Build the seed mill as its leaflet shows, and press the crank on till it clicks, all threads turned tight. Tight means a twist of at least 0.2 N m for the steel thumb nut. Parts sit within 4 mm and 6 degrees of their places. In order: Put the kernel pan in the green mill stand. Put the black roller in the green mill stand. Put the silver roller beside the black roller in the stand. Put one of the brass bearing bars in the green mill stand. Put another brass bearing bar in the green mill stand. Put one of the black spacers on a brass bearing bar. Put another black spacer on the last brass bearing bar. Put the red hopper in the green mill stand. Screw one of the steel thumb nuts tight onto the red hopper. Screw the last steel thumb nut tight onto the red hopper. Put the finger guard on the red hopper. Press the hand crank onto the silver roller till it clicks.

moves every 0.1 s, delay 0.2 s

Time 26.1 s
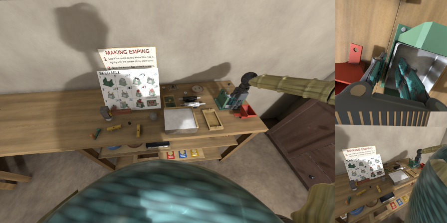C550 R630659396501600499491501600033e667555293

R500481499
R500473497
R500466494
R500460491
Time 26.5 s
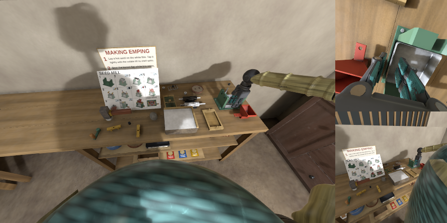C550 R630653396501600499491501600033e667553291

R500455489
R499453489e506488483
R497454491
R492460495502499499500
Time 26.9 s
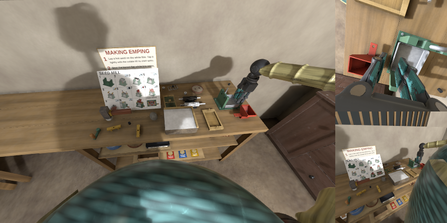C550 R630635392501600500491500600033e670547285

R484468501505499498500
R475476506507500498500
R468484512510500497500
R461492515511500497500
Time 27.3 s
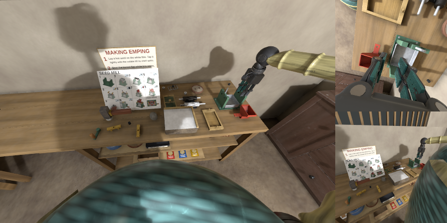C550 R625619391503600505490495599033e671541280

R455497518511500498500
R453499518510500499500
R455501517509499500500
R458505516506499501500e486500523
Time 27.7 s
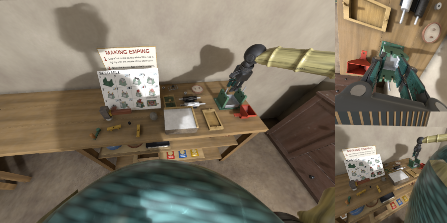C550 R608616398506598521490480597033e667537285

R461511515503500502500
R461517515501500502500
R461521515500500502500
R460524515498499503500
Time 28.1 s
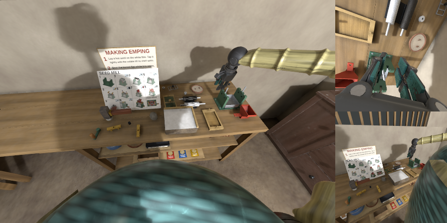C550 R590619405505596528490473596033e660535295

R460527515496499503500
R459530515494500502500
R458531515492500502500
R461528514492500502500
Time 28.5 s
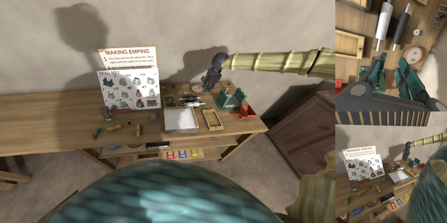C550 R573630412502597523490477597033e649538310

R465524513493500501500e469517531
R472519510494500501500e475517524
R479515507495499501500
R486510505497499500500
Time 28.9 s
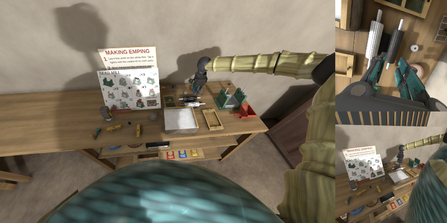C550 R556642417500599511490489599033e634544326

R492504503499500500500
R496502501
hold
hold
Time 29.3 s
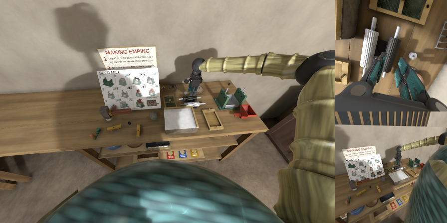C550 R551646420500600507490493599033e627548331

hold
hold
R499502499500500500520
R498506499
R498510500
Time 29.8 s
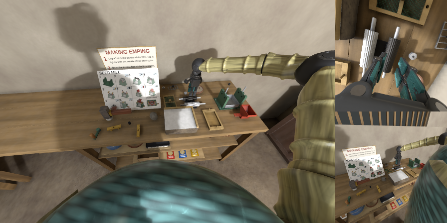C550 R551646420500600507490493599033e627548331

R498512500
R497515500
R497517500
R498518500
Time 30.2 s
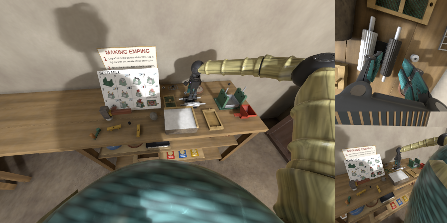C550 R550651419500600507490493599053e626550332

R499518500
R500514500
R500510500
R500506500
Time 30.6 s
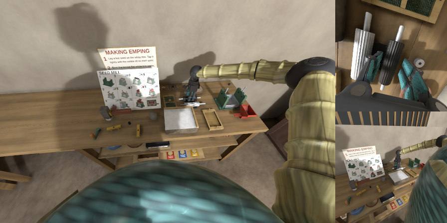C550 R550659419500600507490493599053e625554334

R500504499
hold
hold
hold
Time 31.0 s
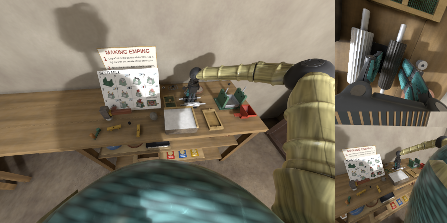C550 R550661419500600507490493599053e625556334

R499500500500501500460
R499500500499501500460
R500500500499500500460
R500499501500500500490
R500499501501500500490
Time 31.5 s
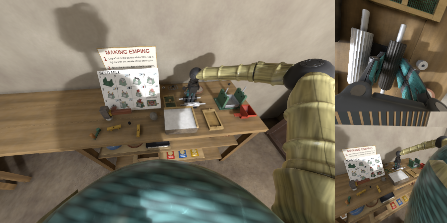C550 R550661419500600507491493599037e624556335

R500499501501500500490
R500499501500500500500
hold
hold
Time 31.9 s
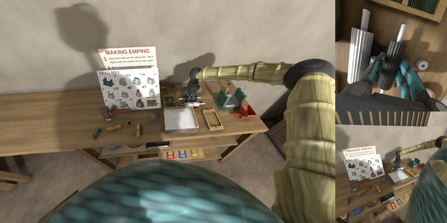C550 R550661419500600507490493599037e625556335

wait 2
R500496500
R500491500
R500482500
R500474500
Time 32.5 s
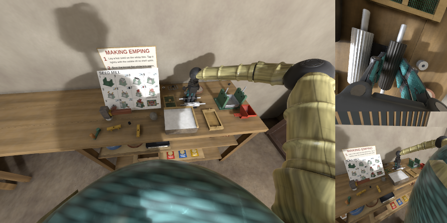C550 R550661419500600507490493599037e625556334

R503468499502500500500
R507466499503500500500
R515464499504500500500
R522462499506500500500
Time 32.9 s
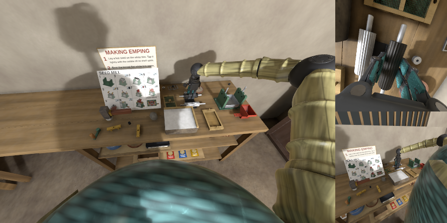C550 R551652419500600508490492599037e626551332

R528462498507500501500
R532461498507500501500
R536460498507500500500
R537460498506500500500
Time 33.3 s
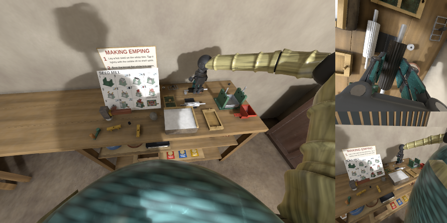C550 R559637419499599516490484598037e635543324

R539465498506500501500
R541471498507500501500
R544479498507500501500e530504468
R547485497508500501500
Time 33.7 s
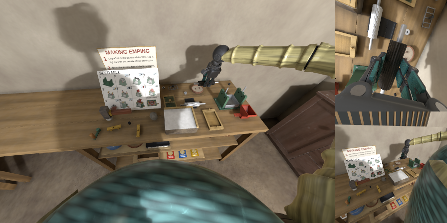C550 R576621418498597526490474596037e648537311

R550491497509500500500
R552495497510500500500
R551496497511500501500
R550499497511500501500
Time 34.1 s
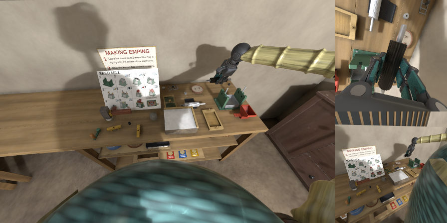C550 R597615417497593537491462592037e661540296

R544505497509500501500
R536513498507500501500
R525519499505500500500
R517521498504500500500
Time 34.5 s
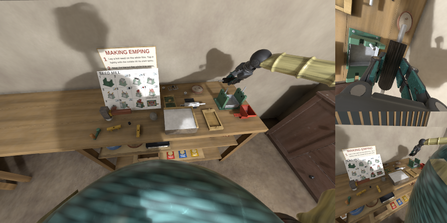C550 R618617417495586551491449586037e672546281

R509519498
R503515499e502509499
R500510499
R499505499
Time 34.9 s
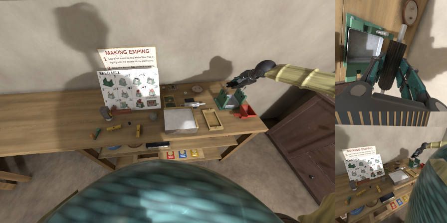C550 R627626416494583556491444582037e675552276

hold
R499498499
hold
hold
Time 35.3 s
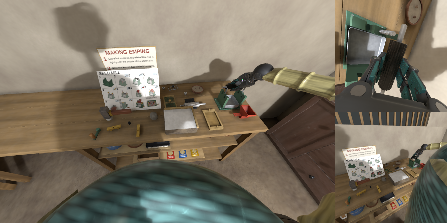C550 R628630416494583556491444582037e675553276

hold
hold
R498497499
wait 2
R499497499
hold
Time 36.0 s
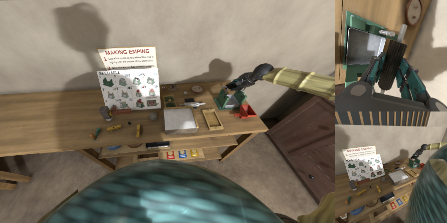C550 R627630416494583555491444583037e675553276

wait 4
R499498499
R499499498
R499500497
R499501497
R500502497
R500503498
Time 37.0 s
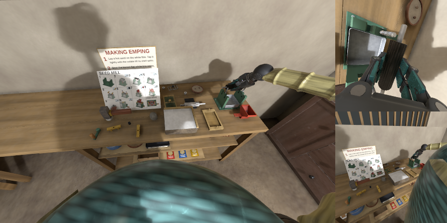C550 R627630416494583555491444583037e675554276

R499504498501501499500
R499504498
R499504498
R499504498
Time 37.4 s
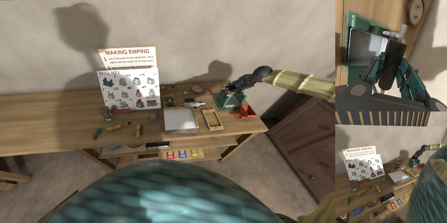C550 R627633415495583556491444582037e675554276

R499504499
R499502499
R499500499
hold
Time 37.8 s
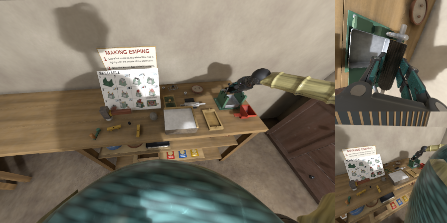C550 R627636415496583556492444582037e675555276

R499498499
hold
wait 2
R499499500
R499502500
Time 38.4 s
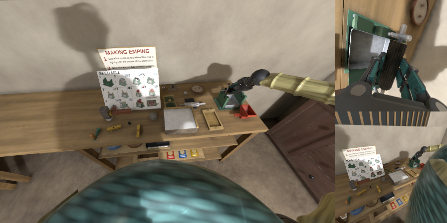C550 R628637415496583556491444582037e675555276

R499506499
R499508499
R499509499
R499509499500500500500
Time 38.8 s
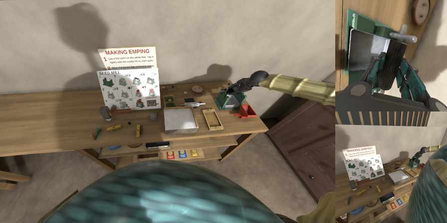C550 R627639415495583556491444582037e675556277

R499507499
R500505499
R500502499
R499500500
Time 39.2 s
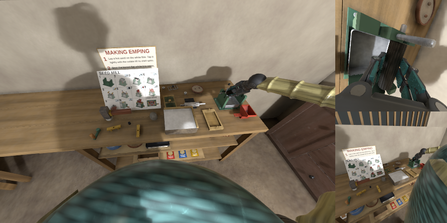C550 R627644415495583556491444582037e675557278

hold
hold
R499502500500500500516
hold
hold
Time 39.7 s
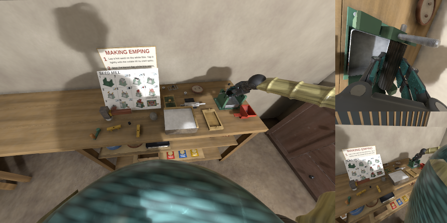C550 R628644415495583556491444582037e675558278

hold
R499499499
R499496498
R500492496
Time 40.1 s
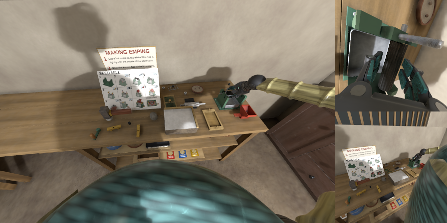C550 R628645415495583556492444582053e675558278

R500486493
R501479491e505497487
R500471489e506496484
R500465489
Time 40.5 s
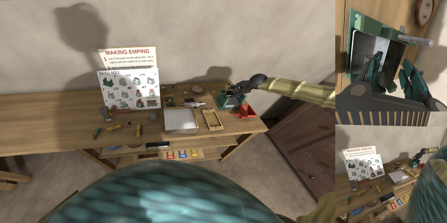C550 R628642413495583556492444582053e676557276

R500461490
R499462491
R494467493499500499500
R488475495497500499500
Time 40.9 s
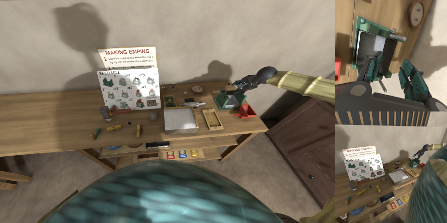C550 R628627409495583556492444582053e678554269

R479483497495500499500
R470490497494500500500
R461496497493500500500e488489524
R455500497491500499500e485488529
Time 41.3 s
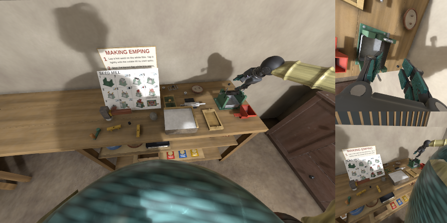C550 R623616406496585553491447584053e677549269

R452502497490500499500
R453503498491500499500
R456507497492500499500
R459512497492500499500
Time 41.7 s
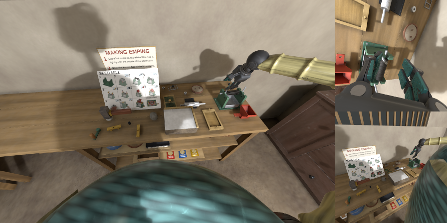C550 R605615405496591542491458590053e671543281

R461518497492500500500
R461522498493500500500
R460527497494500499500e478504532
R459529497494500499500
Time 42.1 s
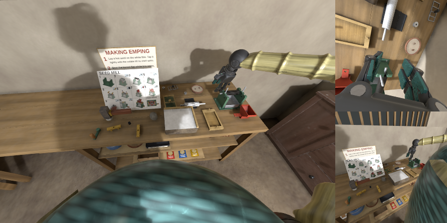C550 R587620404498595531491469595053e661539295

R459531497493500500500
R459531498492499500500
R462528497492500499500
R467524498493500499500
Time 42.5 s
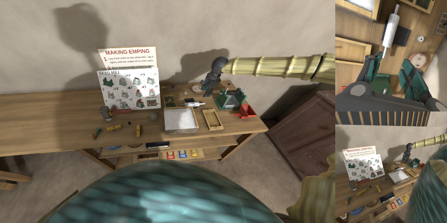C550 R569633403499598522491478597053e651540309

R475518498494500500500
R482513498495500501500
R489508499
R494504500499500500500
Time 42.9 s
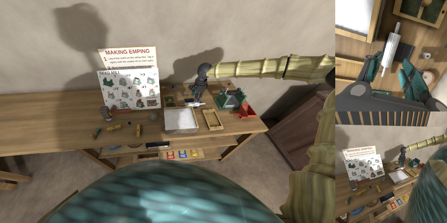C550 R555644402500599511490489599053e639544321

hold
hold
hold
hold
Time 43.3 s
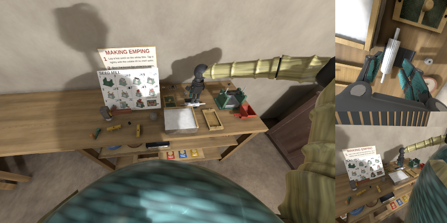C550 R552646402500600508490492599053e636545324

hold
R500500500
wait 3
R499503500
R499506500
R499509500
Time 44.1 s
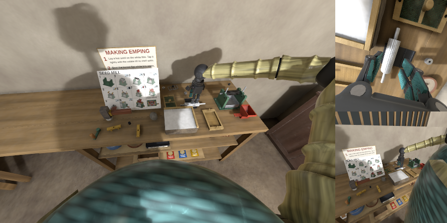C550 R552646402500600508490492599053e636545324

R499512500
R498515500499500500500
R498517500e499512504
R499518500
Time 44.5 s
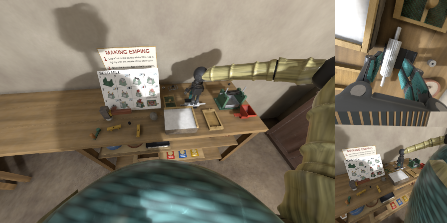C550 R552651402500600508490492599053e636547325

R500517500
R500513500
R500509500
R500506500
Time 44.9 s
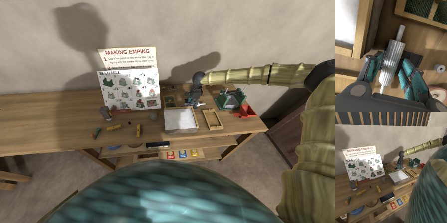C550 R551659402500600507490493599053e635552327

R500504500
hold
hold
hold
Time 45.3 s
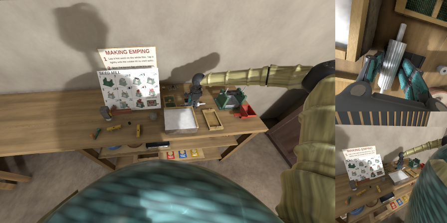C550 R551661402500600507490493599053e635553327

R499500500500500500460
R499500500500500500460
R500500499500500500460
R500500499500500500461
hold
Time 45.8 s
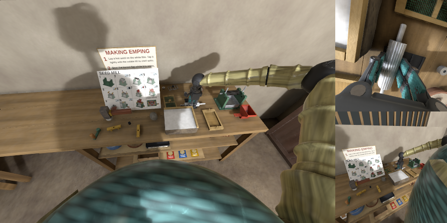C550 R551661401500600507490493599037e634553328

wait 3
R500495500
R500490500
R499482500
R499474500
